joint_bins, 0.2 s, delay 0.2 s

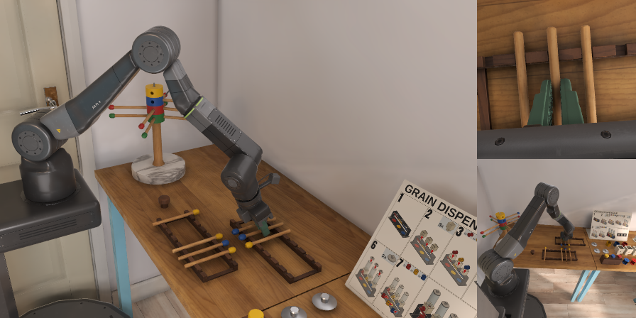R joints 39 60 71 28 33 -61, 552 -407 23, 40 0 -91, 0 -100 0, 9. Torso joints 484. Camera -113 -1326 800, 48 76 -44, 85 -52 2

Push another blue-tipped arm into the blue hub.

122 110 147 129 129 124 1 128
